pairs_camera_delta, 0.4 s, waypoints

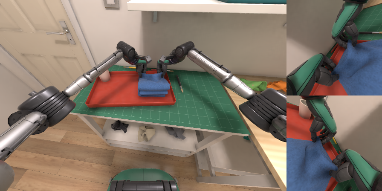R 113 -135 614, 0 65 76, -51 -66 56, 9, tips 16 33 125, 21 60 127, 4 55 126, -13 54 121, -28 56 109. L -9 -133 614, 1 65 76, -49 66 -57, 9, tips 16 -35 125, 22 -60 126, 4 -57 126, -12 -54 121, -28 -57 109. Base. Head 0 38. Camera 453, 0 -66 -75

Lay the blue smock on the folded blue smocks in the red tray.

R: position x=+1 y=-4 z=+4 rotation rx=+0.0 ry=+0.0 rz=+0.0 grip=+8 thumb thumb_x=-1 thumb_y=-4 thumb_z=-1 index index_x=+0 index_y=+6 index_z=-4 middle middle_x=+1 middle_y=+9 middle_z=+0 ring ring_x=+0 ring_y=+10 ring_z=+0 little little_x=+0 little_y=+11 little_z=+0 | L: position x=-1 y=-3 z=+4 rotation rx=+0.0 ry=+0.0 rz=+0.0 grip=+12 thumb thumb_x=-2 thumb_y=+8 thumb_z=-1 index index_x=-1 index_y=-7 index_z=-2 middle middle_x=+0 middle_y=-8 middle_z=-2 ring ring_x=+0 ring_y=-11 ring_z=+0 little little_x=+1 little_y=-10 little_z=+0 | base forward=+0 left=+0 turn_left=+0.0
